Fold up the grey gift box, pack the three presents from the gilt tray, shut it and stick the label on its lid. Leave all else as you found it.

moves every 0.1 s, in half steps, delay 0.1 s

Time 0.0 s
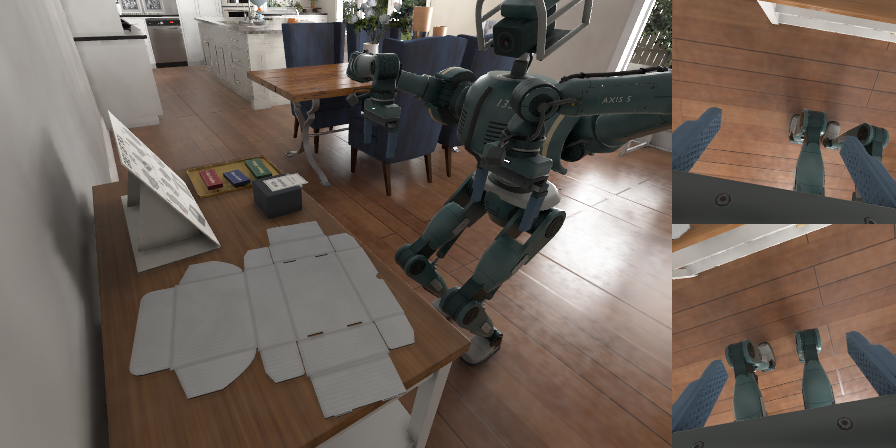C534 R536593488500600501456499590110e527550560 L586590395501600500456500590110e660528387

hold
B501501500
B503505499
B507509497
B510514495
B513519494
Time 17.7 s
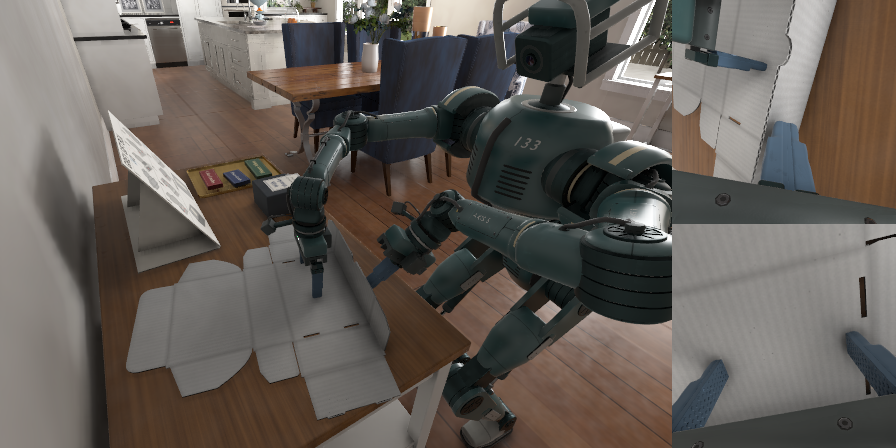C534 R491637399499600499471500596110e514574469 L521623379436576496574563524000e579558314

L455514492511510504500
L459516491509506502500
L472510494504504501500
L485504497
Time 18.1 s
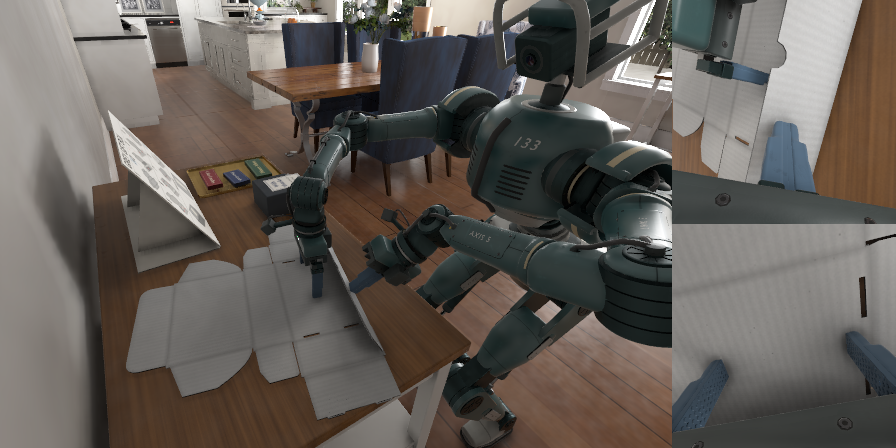C534 R491637399499600500471500596110e514574469 L513626378434575507574563524000e582562311

L491500498
hold
L500496498
L527470494
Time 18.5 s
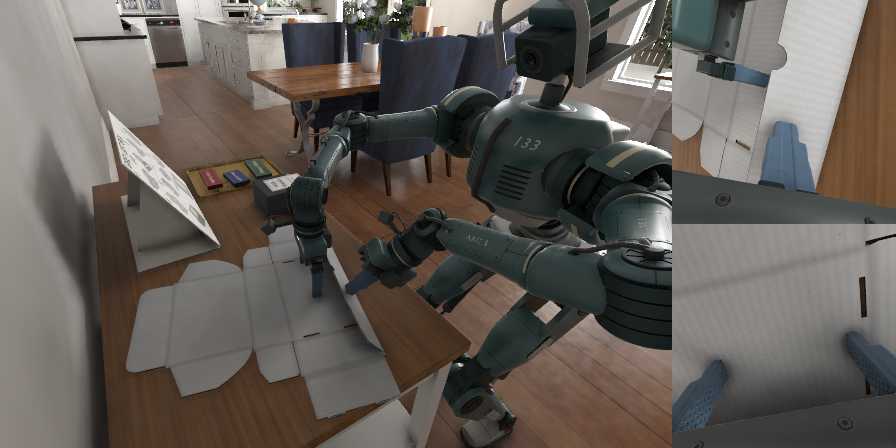C534 R491637399499600500471500596110e514574469 L512626378434575508574563523000e582562310

L556446485502498498500
L571448471503496485500
L571464461505494468500
L567480454506494454500e561460480
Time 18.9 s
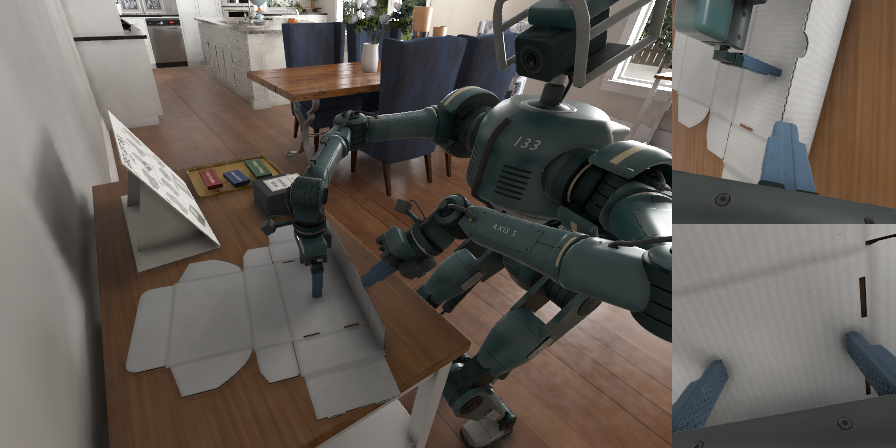C534 R491637399499600499471500596110e514574469 L522618375436577508576560525000e591557306

L565492450508494445500e550470486
L557508452508492447500
L544528461508494453500
L519562475505496470500
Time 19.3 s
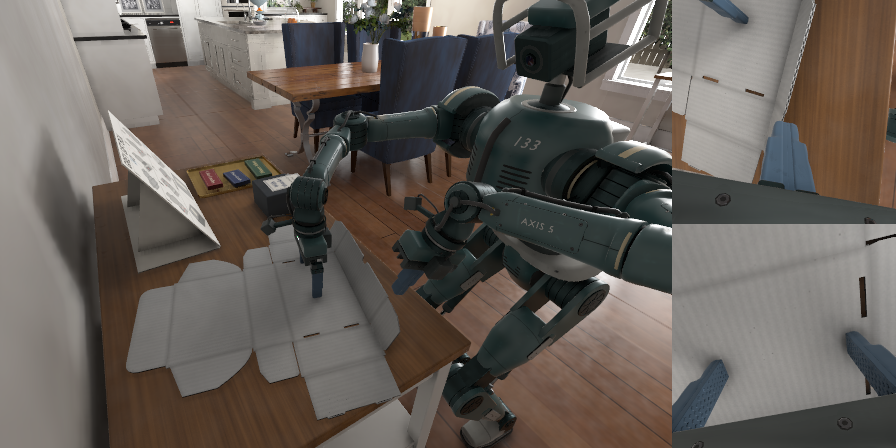C534 R491637399499600500471500596110e514574469 L535615365465593509590531531000e601552303

L493584485
L471556474503500497500
L456506461506500501500e505506497
L445478476515500501500e497496503
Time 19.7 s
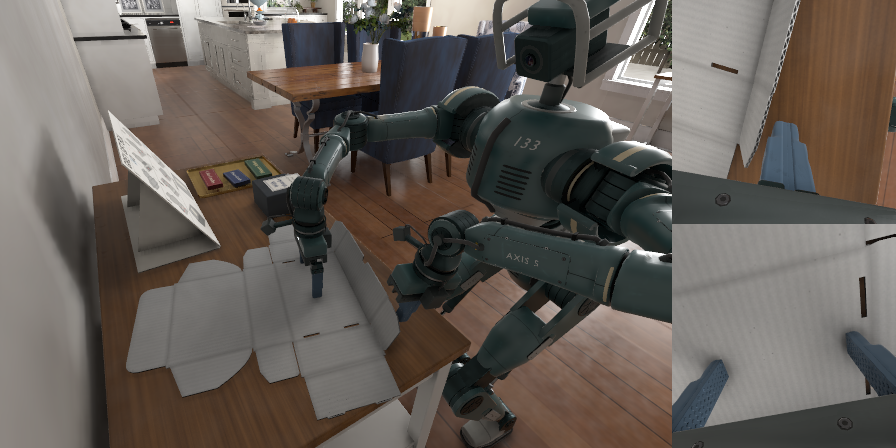C534 R491637399499600500471500596110e514574469 L536628360478597512593517533000e599557302

L440476506518502498500
L435480531521504495500
L436484545523506491500
L448494551522506489500
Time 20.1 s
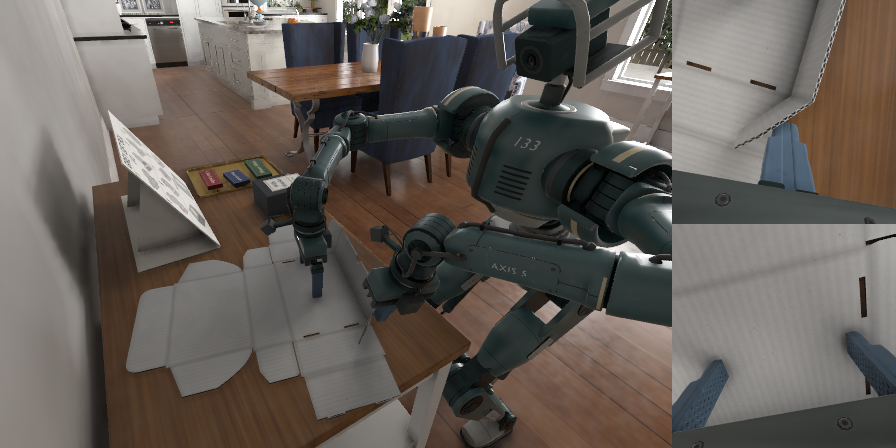C534 R491637399499600500471500596110e514574469 L524624360479595523593512534000e595557304

L465504553518506488500
L487512550513508485500
L505518548509508484500e464506523
L515520548505506487500
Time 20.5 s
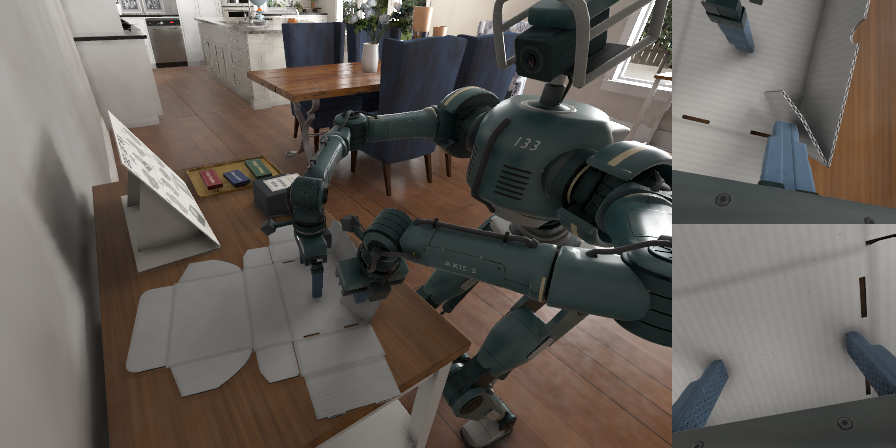C534 R491637399499600500471500596110e514574469 L517623370490593536595499530000e584560310

L519516549502504491500
L513510532501502494500
L505506511
hold
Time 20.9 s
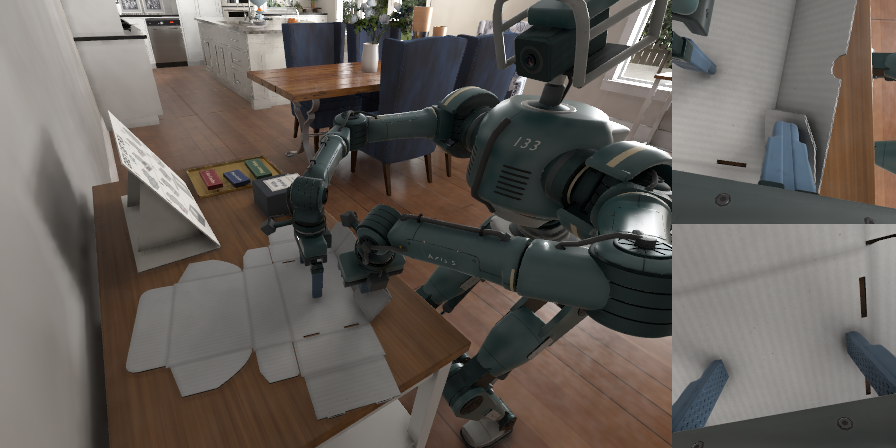C534 R491637399499600500471500596110e514574469 L520626379498592538596491527000e579560313

hold
L498502498
hold
L495504497
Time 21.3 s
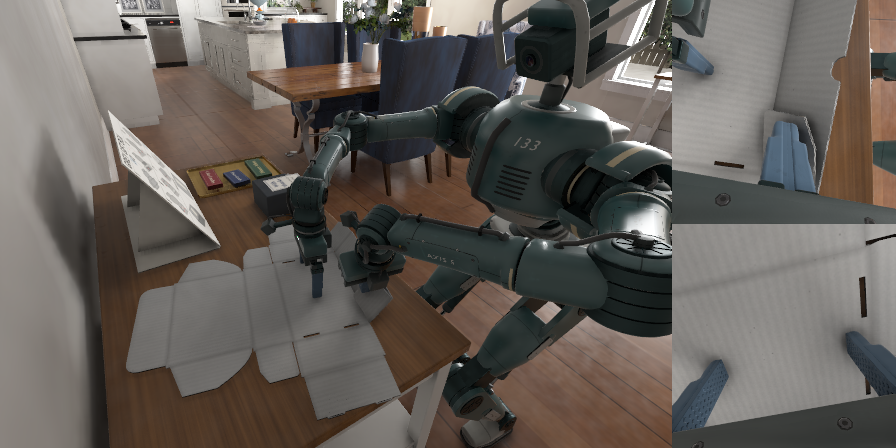C534 R491637399499600500471500596110e514574469 L521626380498592538596491527000e579560313

hold
L495504497
hold
hold
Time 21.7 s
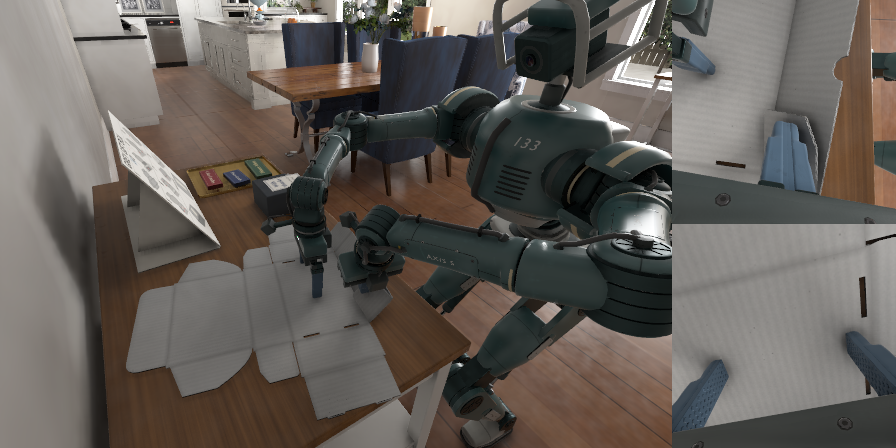C534 R491637399499600500471500596110e514574469 L520626379498592538596491527000e579561313

hold
L481476478500494498500
L465452455497484497500
L465442444492470494500e510462500
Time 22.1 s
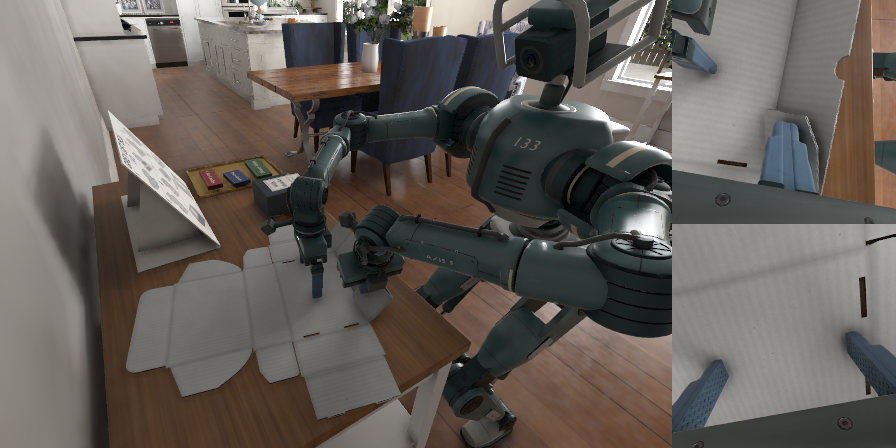C534 R491637399499600500471500596110e514574469 L519625378498592538595490528000e579560313

L478450450488456491500
L485458450485448489500
L484468448485446489500
L473482445487446489500
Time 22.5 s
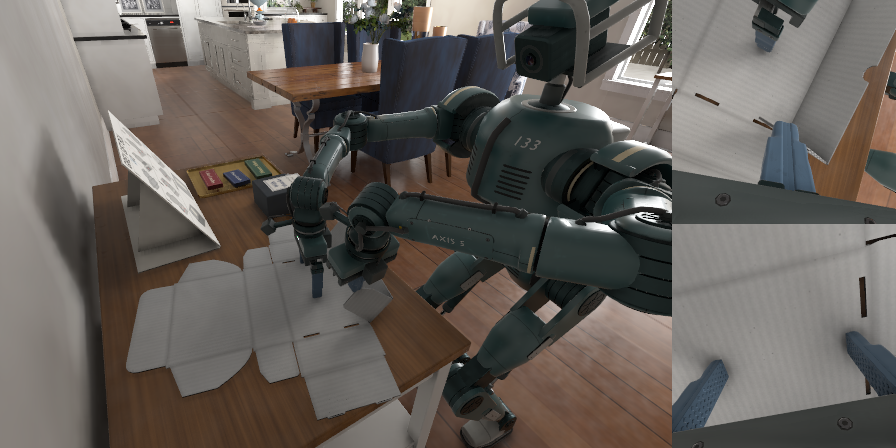C534 R491637399499600500471500596110e514574469 L514614367494595530583489554000e582552313

L462500441489446488500e487482515
L451516439491444488500e478490521
L447526438491444488500
L447530438491444490500
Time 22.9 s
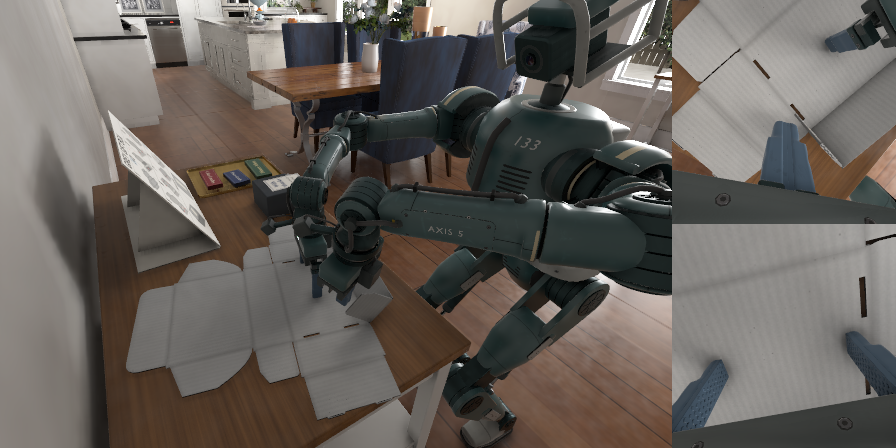C534 R491637399499600500471500596110e514574469 L507612355492598519554489583000e580549316

L446530436491446490500
L446530436493446489500
L447532438493446489500
L448532444491444490500e451526548
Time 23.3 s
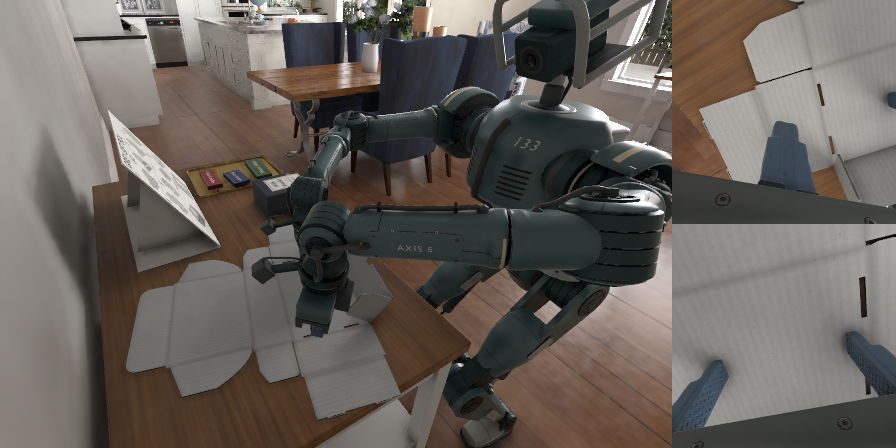C534 R491637399499600500471500596110e514574469 L496618342495599510517491598000e572552322

L452538450491448490500e449532557
L462558468494464493500e456546549
L472578484497480497500e468556538
L484568493e481542523
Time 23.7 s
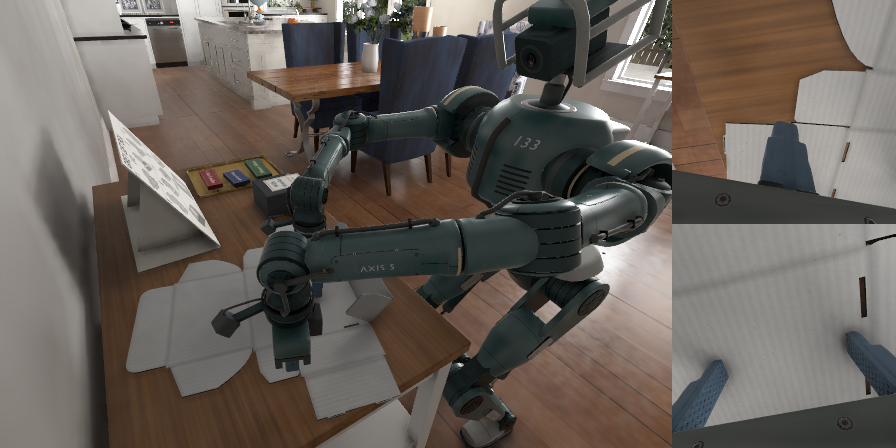C534 R491637399499600500471500596110e514574469 L487626332499600504481496598000e562560332

L491544498e494524510
L498532498
L498528498
L498520498
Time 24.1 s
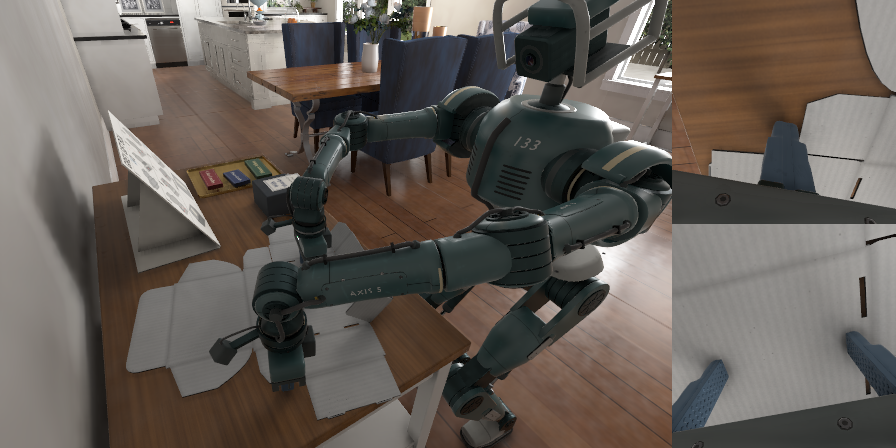C534 R491637399499600500471500596110e514574469 L485636332499600503478496598000e559566335

hold
hold
L496506509
L492506518
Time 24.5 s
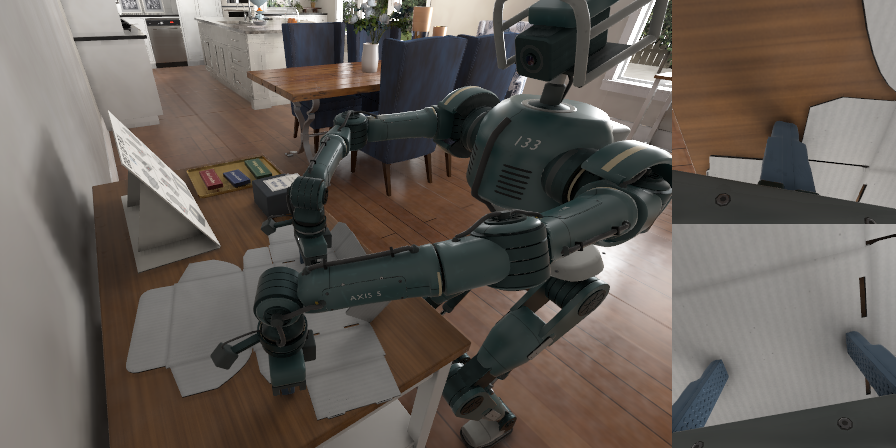C534 R491637399499600499471500596110e514574469 L486637331499600503478497598000e559567335

L489504525
L491504523
hold
L493504516
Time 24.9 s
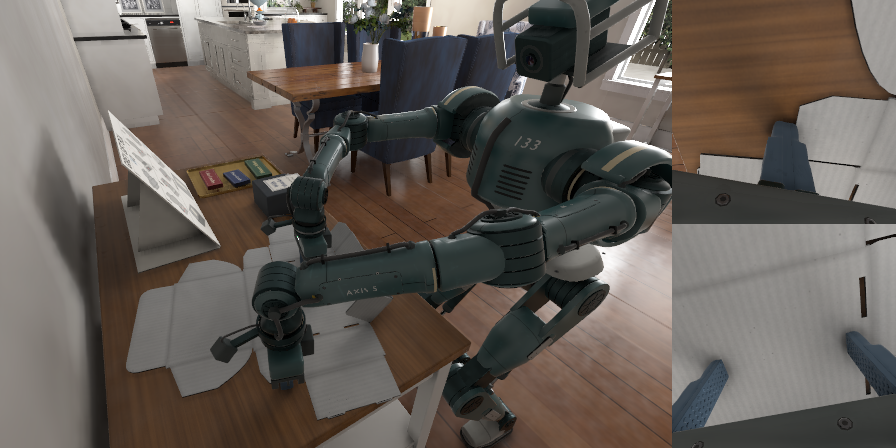C534 R491637399499600500471500596110e514574469 L485637334500600502478498597000e558567337

hold
hold
L494500512503502503500
L496496509503502505500
L496492509504502509500
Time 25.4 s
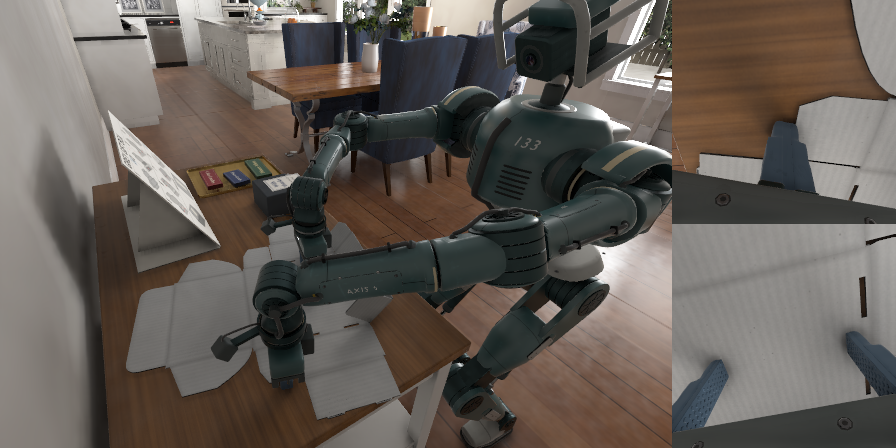C534 R491637399499600500471500596110e514574470 L485637334499600501478498597000e558567336

L494490512509500514500
L494488512519498518500
L495488513530496522500
L493488516540496522500e540506450
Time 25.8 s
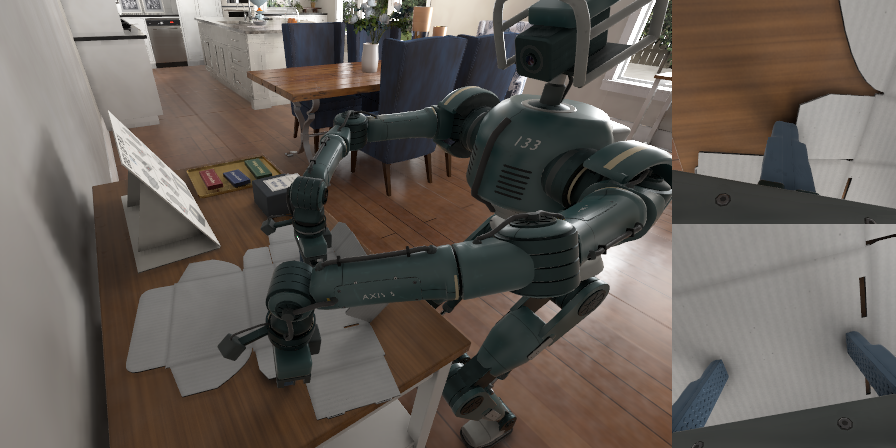C534 R491637399499600500471500596110e514574469 L485635334488599509477489597000e563564329

L494488518550496519500
L493490522553494517500
L493492524553494515500
L491490533544496513500
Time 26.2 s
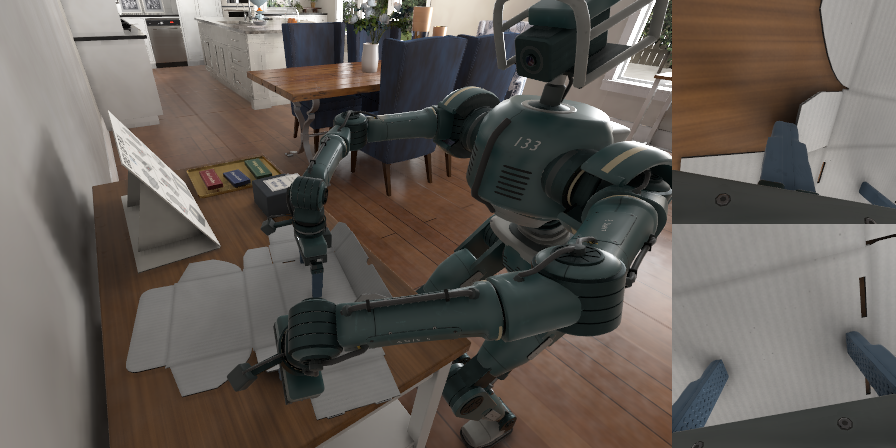C534 R491637399499600500471500596110e514574470 L484632335474588539475455586000e571568319

L489490543531502509500
L489484540512508506500
L490478537497516505500
L490476539485526507500e485474514
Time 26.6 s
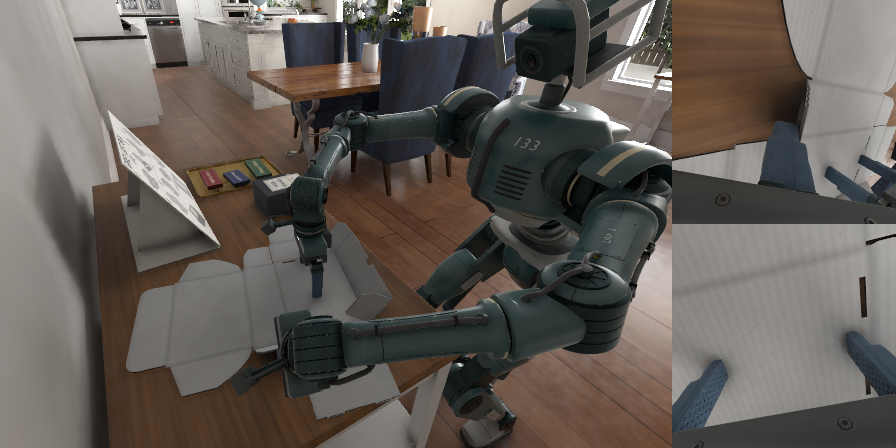C534 R491637399499600500471500596110e514574470 L483629343470579553481440578000e573573318

L492484539476534512500e478470519
L491492541470540511500
L487502542468542511500
L482510545470546511500
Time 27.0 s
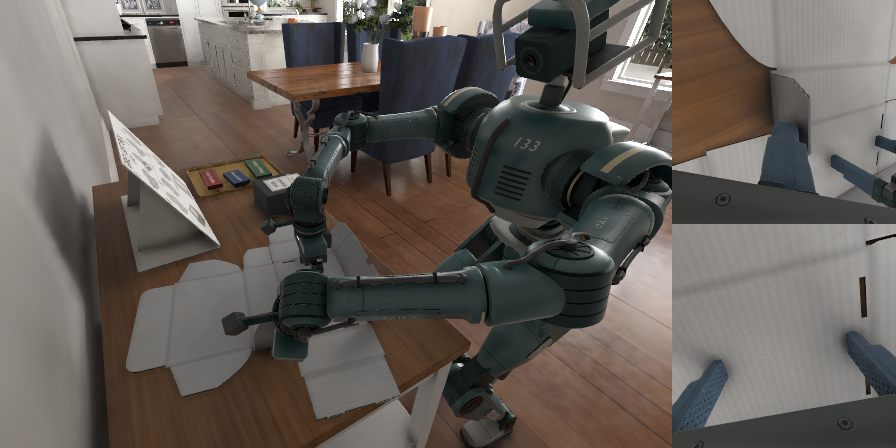C534 R491637399499600500471500596110e514574469 L481625351476586545506455589000e569568322

L479520544474548512500
L475526545480550513500
L475530545482550512500
L478534548484550512500
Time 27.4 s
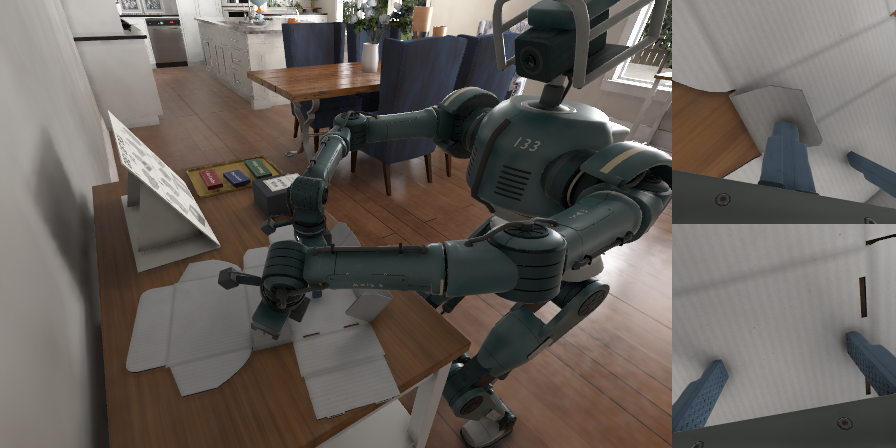C534 R491637399499600500471500596110e514574469 L477629361483591537541472587000e561568331

L484536547488546511500
L490524529494530508500
L494512512
Le498492502
